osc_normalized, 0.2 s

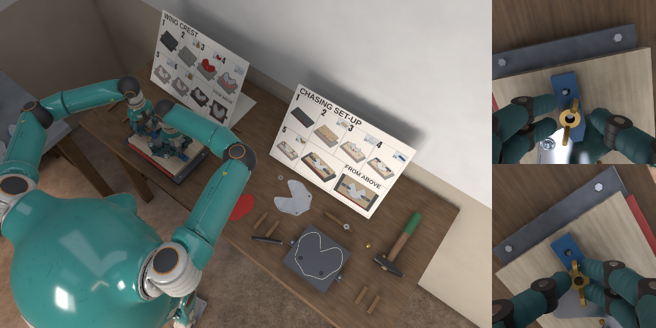R 457 25 82, 1 0 -100, -70 72 0, 7, tips 0 -11 145, 12 13 146, -12 14 146. L 499 179 73, 0 -1 -100, 86 -50 1, 28, tips 0 23 145, 12 -22 146, -12 -22 147. Base. Camera -73 -484 1266, 42 20 -88, 39 -92 -2

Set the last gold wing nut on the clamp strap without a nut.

[0.001, -0.002, -0.018, 0.000, 0.000, 0.000, 1.00, 0.000, -0.009, 0.008, 0.000, -0.006, -0.004, 0.000, 0.000, 0.000, 0.000, 0.000, 0.000, 0.000, 0.000, 0.000, 0.55, 0.000, 0.000, 0.000, 0.000, 0.000, 0.000, 0.000, 0.000, 0.000, 0.000, 0.000, 0.000]
